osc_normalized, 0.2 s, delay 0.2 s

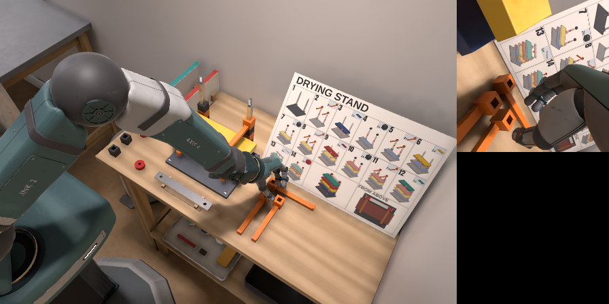R 369 520 72, 45 1 -89, -2 100 0, 36, tips 16 21 125, 24 72 125, 7 72 125. Base. Camera 541 39 874, -35 51 -79, 82 57 1

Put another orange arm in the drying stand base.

[0.024, 0.002, -0.080, -0.003, -0.002, -0.010, 0.24, 0.000, 0.000, 0.000, 0.000, 0.000, 0.000, 0.000, 0.000, 0.000, 0.000, 0.000, 0.000]
